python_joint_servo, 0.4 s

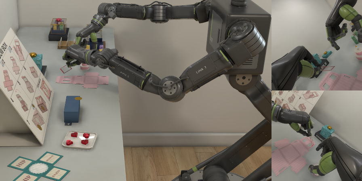R joints 71 44 -63 80 82 -53 11, 623 -185 905, 2 30 -95, 91 38 14, 34, tips 15 13 125, 15 80 125, 6 44 74, -10 40 66, -22 39 60. L joints 50 0 -37 64 42 -27 -13, 692 -86 897, 52 -43 -74, -57 47 -67, 0, tips 15 -39 124, 17 -50 125, 6 -45 66, -10 -42 58, -22 -40 53. Torso joints 342. Base. Camera 570 1713 1576, -8 -91 -41, -100 8 4
right.servo_j([1.237, 0.772, -1.108, 1.394, 1.433, -0.929, 0.185])
right.gripper.move(0.034)
right.move_thumb(0.015, 0.013, 0.125)
right.move_index(0.015, 0.080, 0.125)
right.move_middle(0.006, 0.044, 0.074)
right.move_ring(-0.010, 0.040, 0.066)
right.move_little(-0.022, 0.039, 0.060)
left.servo_j([0.881, 0.007, -0.639, 1.115, 0.728, -0.476, -0.222])
left.gripper.move(0.000)
left.move_thumb(0.015, -0.039, 0.124)
left.move_index(0.017, -0.050, 0.125)
left.move_middle(0.006, -0.045, 0.066)
left.move_ring(-0.010, -0.042, 0.058)
left.move_little(-0.022, -0.040, 0.053)
torso.move(0.342)
base.move(0.000, 0.000, 0.000)

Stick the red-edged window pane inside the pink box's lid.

right.servo_j([1.279, 0.614, -1.114, 1.130, 1.476, -1.020, 0.291])
right.move_middle(0.006, 0.044, 0.075)
right.move_ring(-0.010, 0.040, 0.067)
right.move_little(-0.021, 0.039, 0.060)
left.servo_j([0.842, 0.031, -0.648, 1.130, 0.736, -0.442, -0.239])
left.move_thumb(0.017, -0.046, 0.122)
left.move_index(0.017, -0.047, 0.123)
